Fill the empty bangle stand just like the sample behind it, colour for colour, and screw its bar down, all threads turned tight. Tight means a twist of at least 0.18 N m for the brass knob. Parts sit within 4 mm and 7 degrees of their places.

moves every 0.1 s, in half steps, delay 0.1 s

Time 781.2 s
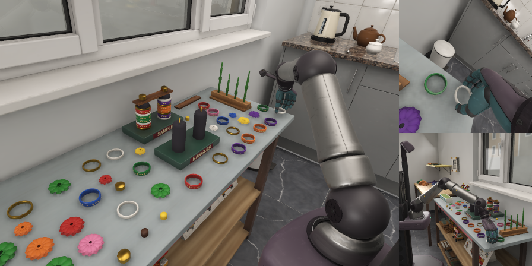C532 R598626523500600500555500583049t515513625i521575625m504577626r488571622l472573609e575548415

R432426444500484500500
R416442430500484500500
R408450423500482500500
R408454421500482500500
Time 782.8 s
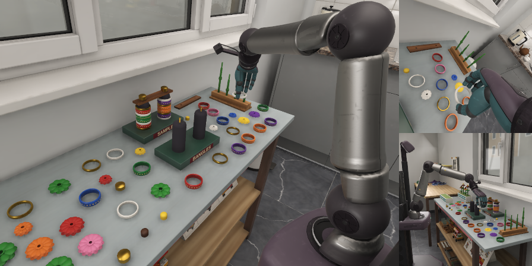C532 R537592474500600501516499599049t514512624i521575625m504577625r488571622l472573609e567517368

R405478420498482499500
R403488419498480499500
R403498419499480502500
R408508423499482502500
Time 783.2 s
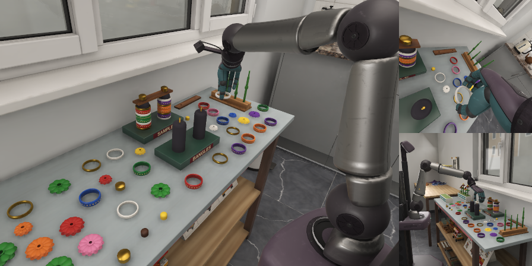C532 R520588461501600500505500600049t514512624i521575625m504577625r488571622l472573609e568516361

R415516427499484502500
R434516444500488500500t501505500
R454512460500492500500
R477506480
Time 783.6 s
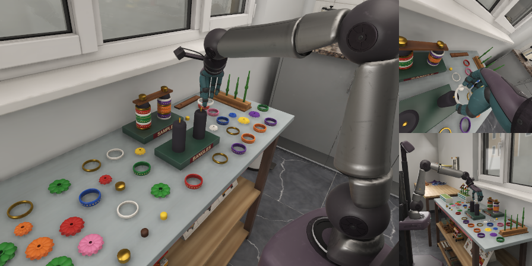C532 R506591449500600501496499600049t514512624i521575625m504577625r488571622l472573609e567515358

hold
hold
hold
hold
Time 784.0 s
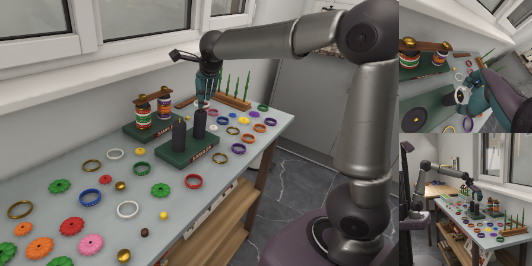C532 R503591448500600500495500600049t515512624i521575625m504577625r488571622l472573609e566516358

R503498499
hold
R505498497
hold
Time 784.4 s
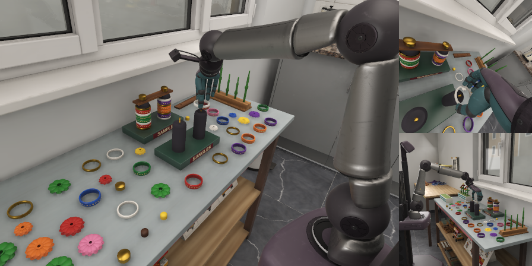C532 R503591448500600500495500600049t515512624i521575625m504577625r488571622l472573609e566516358

hold
hold
R502504501
R501514503
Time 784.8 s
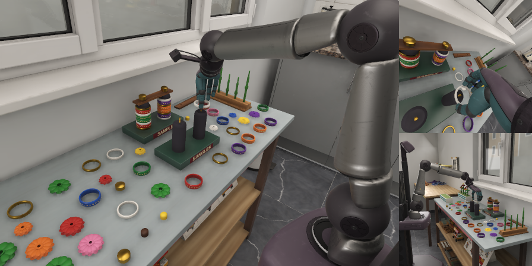C532 R504591447500600500495500600049t515512624i521575625m504577625r488571622l472573609e566515357

R501530504
R503544505
R501552503500498500500
R502556501
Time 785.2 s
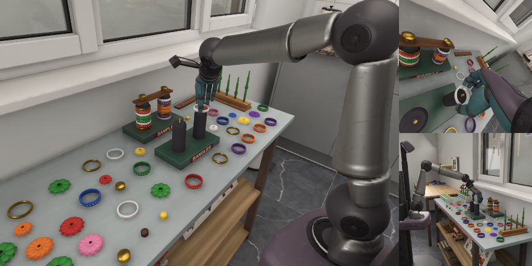C532 R504597448500600500495500600049t515512624i521575625m504577625r488571622l472573609e565516358

R502566501
R502574501
R503576499
R503570499t499504500m500498500
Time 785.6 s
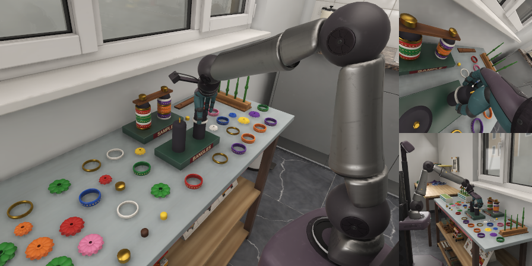C532 R503609448500600500494500600049t515512624i521575625m504577625r488571622l472573609e561518361

R504552499t500501500i500499500m500499500
R503536499t500499500i500501500m500501500r500501500l500501500e487508513
R503518499t500497500i500504500m500503500r500504500l500504500
Rt500495500i500506500m500505500r500506500l500506500
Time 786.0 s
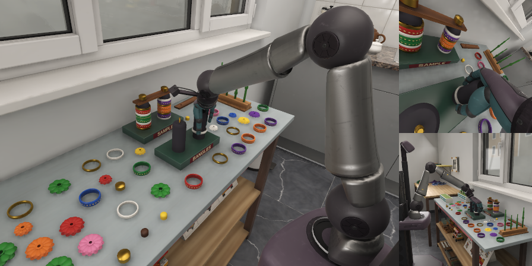C532 R503618448500600500494500600051t515511624i521576626m504578625r488571622l472574609e557520363

Rt500494500i500510500m500508500r500513500l501512500
Rt501497500r500513500
R502500501
Rt500501500
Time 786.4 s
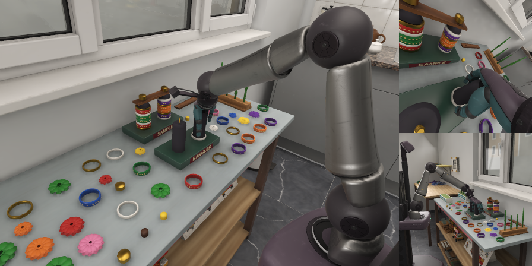C532 R504618448500600500494500600064t515506624i521586626m504586625r488585622l473586609e557520363

R502494501t500501500l500501500
R503482499500502500500l500501500
R507464498500504500500l500502500
R513444498500508500500
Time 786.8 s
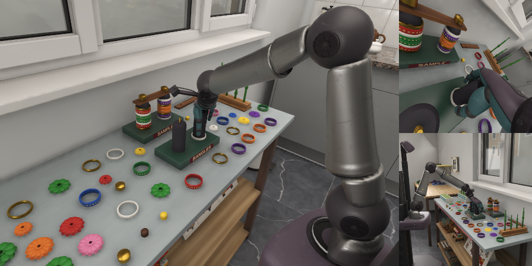C532 R504617448500600500495500600064t515507624i521586626m504586625r488587622l473587609e557520363

R529442495500510500500
R549460491500512500500
R571490488500514500500
R591520486500518500500
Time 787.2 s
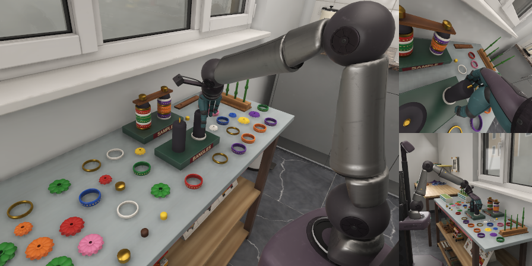C532 R509609447501600500501500600064t515507624i521586626m504586625r488587622l473589609e562517360

R602540484500518500500
R609550484500518500500
R607550483500518500500
R601548483500518500500
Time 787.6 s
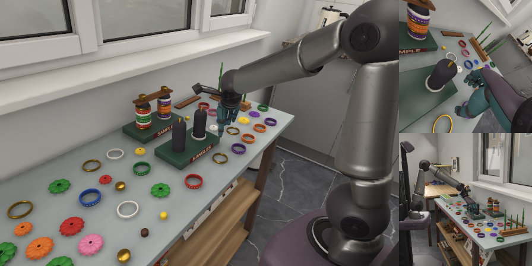C532 R526615445500600500511500599064t515507624i521586626m504586625r488587622l473589609e567515356

R585540486500514500500
R563528489500510500500
R539516492500506500500
R520508496
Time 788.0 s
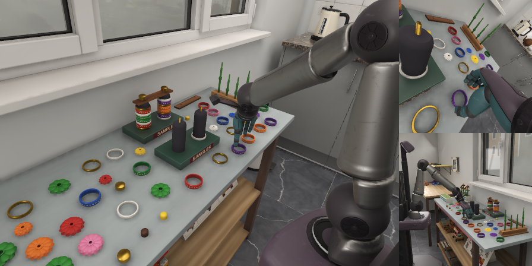C532 R539622442500600500519500598064t515507624i521586626m504586625r488587622l473589609e570514355

R507502498
hold
hold
hold
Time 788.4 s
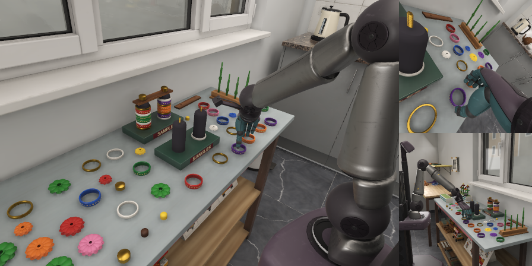C532 R541623442500600500520500598064t515507624i521586626m504586625r488587622l473589609e571514355

hold
hold
R502500501
hold
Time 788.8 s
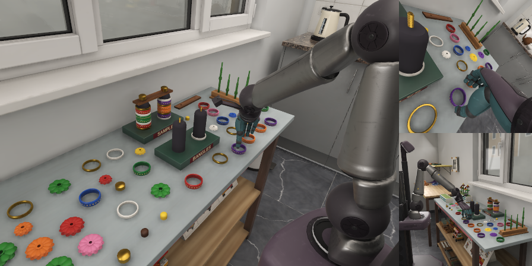C532 R541623442500600500520500598064t515507624i521586626m504586625r488587622l473589609e570514355

hold
R501506498
R501516498
R501532498
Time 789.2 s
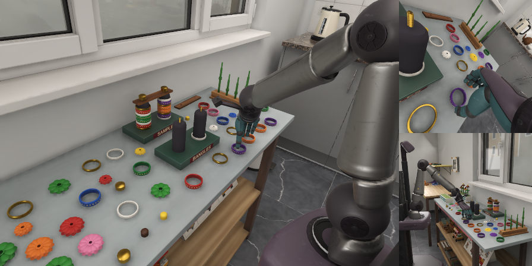C532 R541623442500600500520500598064t515507624i521586626m504586625r488587622l473589609e570514355

R501542498t500506500i500495500m500495500r500494500l500495500
R501540496t500510500i500490500r500490500l500490500
R503530499t500505500i500495500m500495500r500495500l499496500
R503516499t500504500i500495500m500495500r500495500l499497500
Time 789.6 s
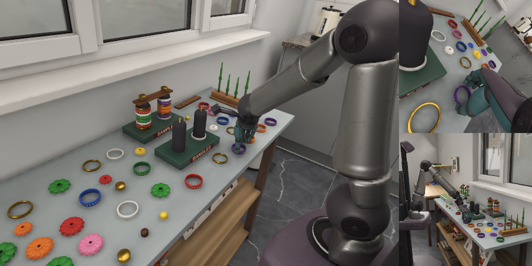C532 R541630442500600500520500598052t515514624i521580626m504582625r488580622l473581609e565516357

R503508499t500499500i500499500m500498500l500498500
Rt500503500i500497500r500495500l500495500
hold
Rt500504500r500497500l500497500
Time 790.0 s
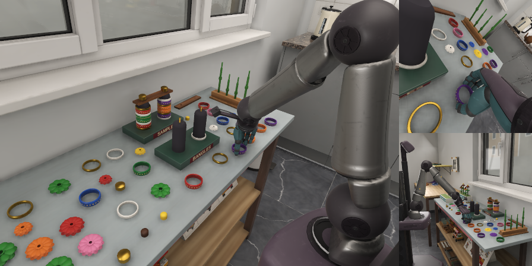C532 R541631442500600500520500598050t515514625i521578626m504580625r488576622l472578609e563516358

Ri500497500m500499500
R503492499t500504500m500498500l500498500
R502478501r500499500
R496450501500496500500
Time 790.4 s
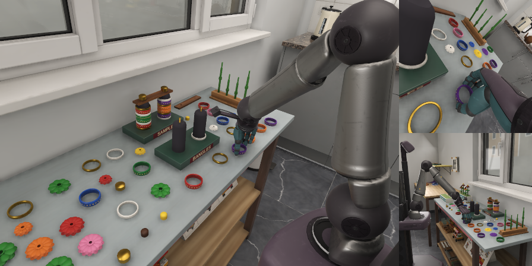C532 R541631442500600500520500598049t515515625i521577626m504580626r488574622l472575609e564516358

R487416502500490500500t500505499r500499500
R472392503500484500500
R453382508500480500500
R436382508500478500500
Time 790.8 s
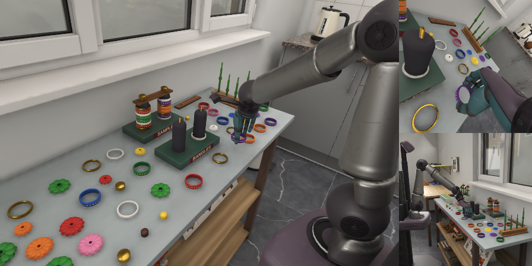C532 R537617442500600500514500599048t515515624i521577626m504580626r488573622l472575609e572514354

R425384511500476500500
R420388511499474502500
R415396514499474502500
R409420514499474502500
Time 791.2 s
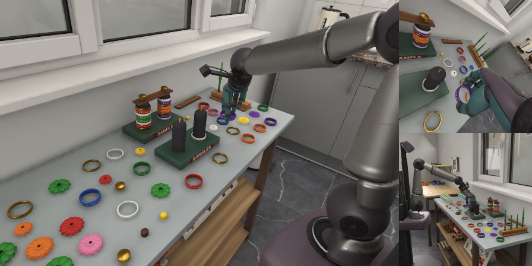C532 R524597444500600500500500600048t515515624i521577626m504580626r488573622l472575609e577513351

R398454515500474500500
R407488513500476500500
R427508511500482500500
R456512506
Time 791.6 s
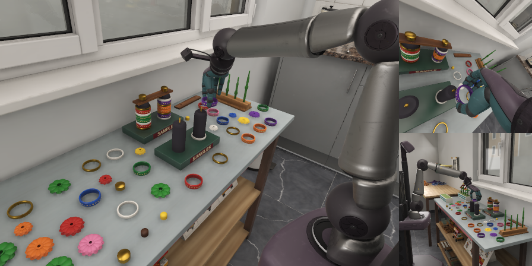C532 R508590447501600500485500599048t515515624i521577626m504580626r488573622l472575609e572514355

R478508501
R494502500499498502500
hold
hold
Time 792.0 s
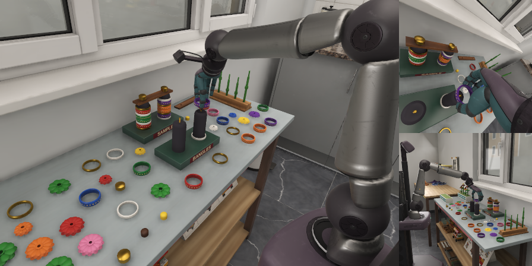C532 R503591448500600500482500598048t515515624i521577626m504580626r488573622l472575609e568515357

hold
R503506499
R503516499
R503532499
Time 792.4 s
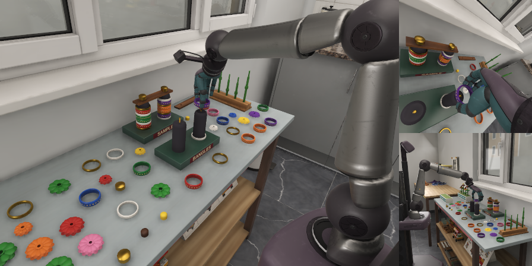C532 R503592448500600500482500598048t515515624i521577626m504580626r488573622l472575609e568515358

R503544499
R503552497
R503556499502500501500
R503566499
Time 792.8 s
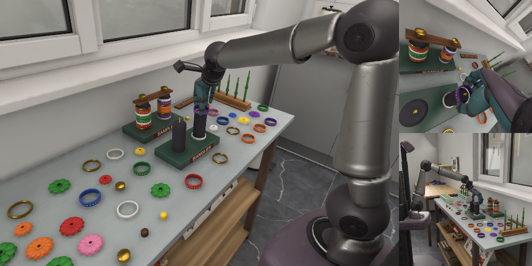C532 R503599448500600500482500598048t515515624i521577626m504580626r488573622l472575609e566516359

R503574499
R503576499
R503570499t500503500
R503552499t500501500i500499500m500499500
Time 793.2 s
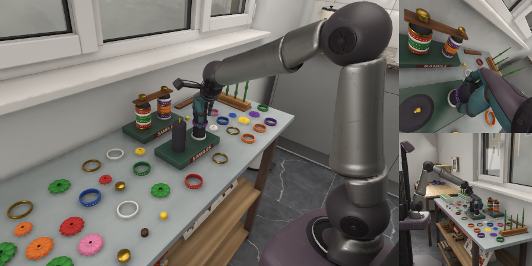C532 R503612448500600500482500598048t515515624i521577626m504580626r488573622l472575609e562517361

R503536499t500499500i500501500m500501500r500501500l500501500
Rt500497500i500504500m500504500r500504500l500504500
Rt500495500i500506500m500506500r500506500l500506500
Rt500493500i500509500m500507500r500513500l501509500
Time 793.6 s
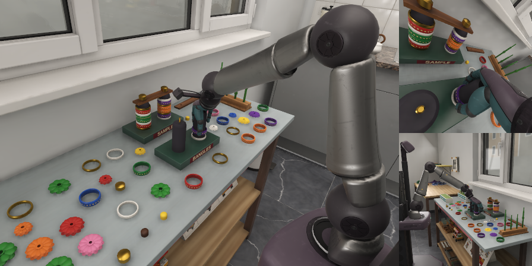C532 R503618448500600500482500598053t515513624i521580626m504582626r488575622l472577610e558519362

Rt500495500i500506500m500504500l501507500
R503502499m500501500r500507500
Rl500502500
R503494499l500502500
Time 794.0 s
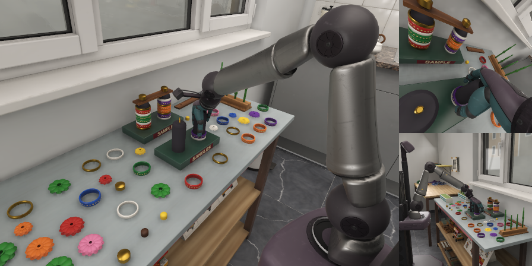C532 R503618448500600500482500598064t515507624i521587626m504587626r488587622l473585610e558519362

R503480499500502500500l500503500
R508454501500506500500
R518424502500510500500
R542416508500516500500i500500499
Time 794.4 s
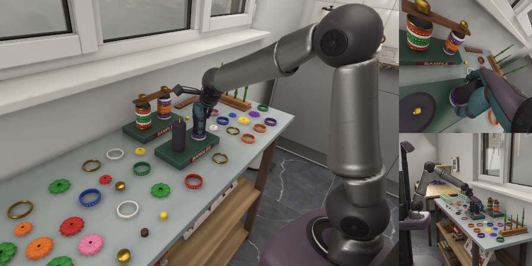C532 R504614448500600500484500599064t515507624i521587626m504586626r488587622l473589609e559518361

R572428511500520500500
R589460504500524500500l500501500
R585494486500524500500
R565530456500526500500
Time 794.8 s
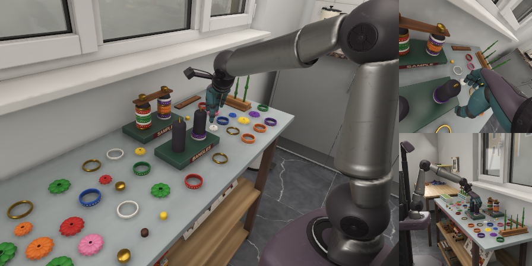C532 R515603449500600500496500600064t515507624i521587625m504586626r488587622l473589609e567515357

R540560429500526500500
R525578411500526500500
R516584406501524498500
R513572418501522498500
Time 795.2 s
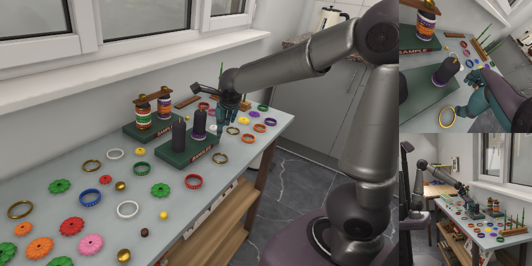C532 R522613437500600500511500599064t515507624i521587625m504586626r488587622l473589609e570514352

R508554437500516500500
R506534462500510500500
R504516480
hold
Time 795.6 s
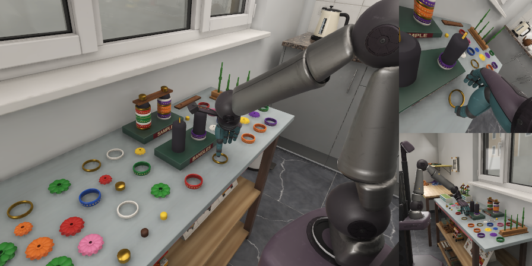C532 R523623427500600501520499598064t515507624i521587625m504586626r488587622l473589609e568514350

hold
hold
R502508501
R500520500
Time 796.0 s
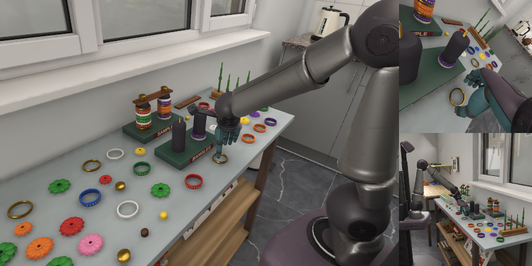C532 R523623426501600501520499598064t515507624i521587625m504586626r488587622l473589609e568514350

R501538498
R501548498t500505500i500494500m500495499r500495500l500497500
R501546498r500490500l500490500
R500536500t500505500i500494501m500495500r500495500
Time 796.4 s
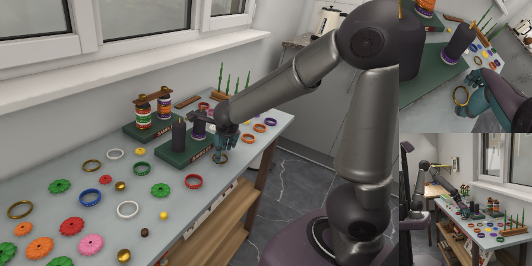C532 R523629426501600500520499598059t515509624i521584625m504584625r488584622l473586610e564516351

Rt500505500i500495500m500495500r500495500
Ri500495500m500495500l499501499
R505512504l500501500
R505510510t501505500
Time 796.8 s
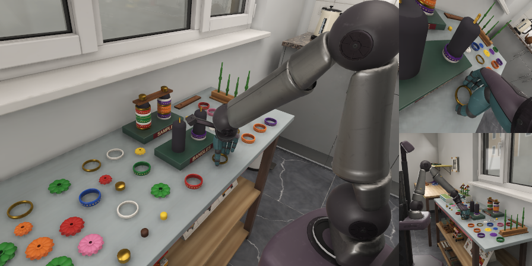C532 R523631426500600500520500598053t514511624i521579625m504579625r488578622l473579609e560516352

R505508510
R504504506
R503502503t501503500
Rt501506500i500499500m500499500r500494500l500494500
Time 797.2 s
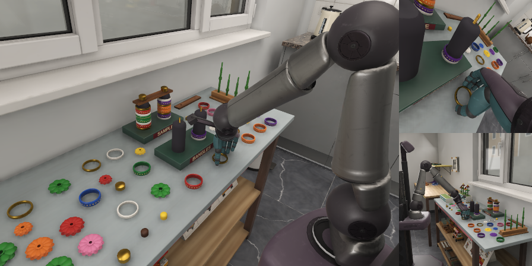C532 R523631427500600500520500598050t514510624i521575625m504577625r488577622l473579610e560517353

hold
hold
R504488501
R504470501500498500500
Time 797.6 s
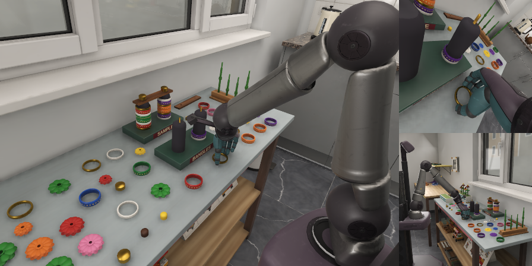C532 R523631427500600500520500598049t515511624i521575625m504576625r488572622l473574610e560517353

R499436504500494500500
R493408508500488500500
R484388516500482500500
R477378524500478500500
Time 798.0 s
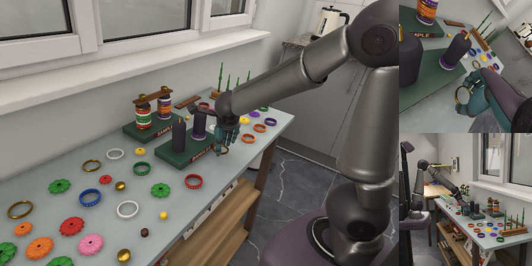C532 R522621428500600500516500599049t515512624i521575625m504577625r488572622l473573610e567515351

R470376532500476500500
R466378537500476500500
R461388542500474500500
R456404549500472500500
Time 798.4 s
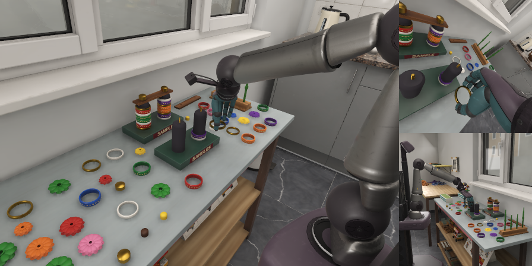C532 R517600434501600500502500600049t515512624i521575625m504577625r488572622l473573610e576513349

R446438556499472502500
R442474561499474502500t499504500i500498500m500497500r500499500l500499500
R449500552500480500500
R464512539500486500500
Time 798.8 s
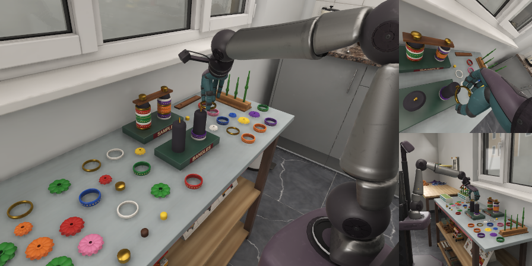C532 R507590444500600500486500599048t515512624i521575625m504577625r488571622l473573610e572514352

R480510521
hold
hold
hold
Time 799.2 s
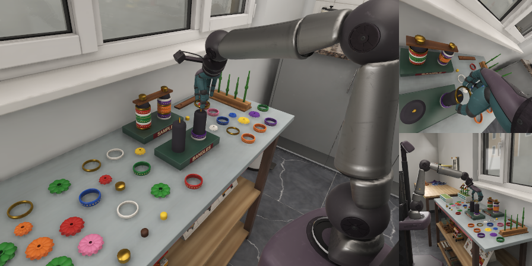C532 R504592448501600500481501598048t514512625i521575625m504577626r488571622l473573610e567515356

hold
R502506501
R502514501
R501530503
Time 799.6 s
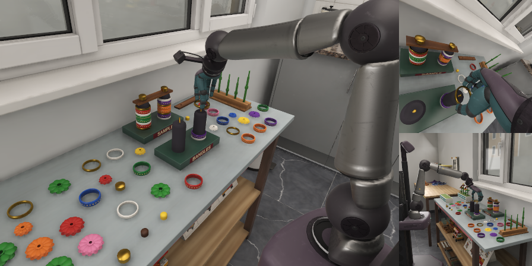C532 R503592448500600500482500598048t514512625i521575625m504577626r488571622l473573610e567515356

R501542503
R502552501
R503556499
R503564499
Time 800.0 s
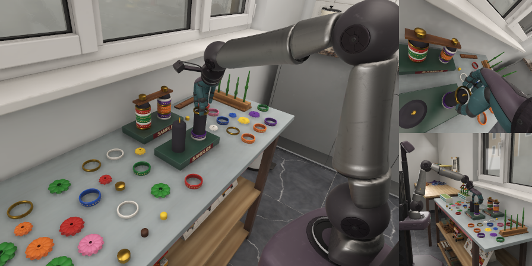C532 R503600448501600500482500598048t514512625i521575625m504577626r488571622l473573610e565516358

R503572499
R503576499
R503568499t500503500i500499500m500498499
R504552499t500501500m500499500
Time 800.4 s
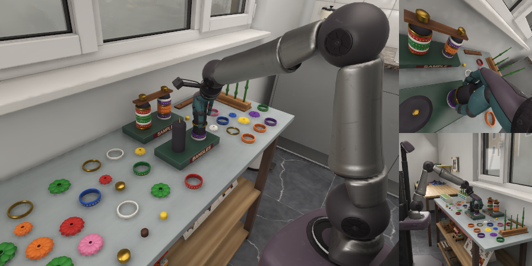C532 R503612448501600500481500598048t514512625i521575625m504577626r488571622l473573610e560518360

R503534499t500499500i500501500m500501500r500501500l500501500
R503518499t500497500i500503500m500503500r500504500l500504500
Rt500495500i500505500m500505500r500506500l500506500
Rt500494500i500510500m500509500r500515500l500514500
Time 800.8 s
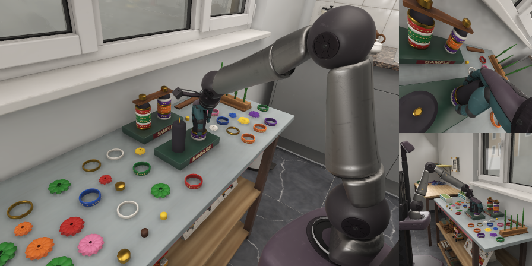C532 R503618448500600500482500598052t514510625i521577625m504579625r488573622l473575610e557519361

Rt500497500m500507500l500512500
Rl500508499
Rt501501500
R502490501l500501499
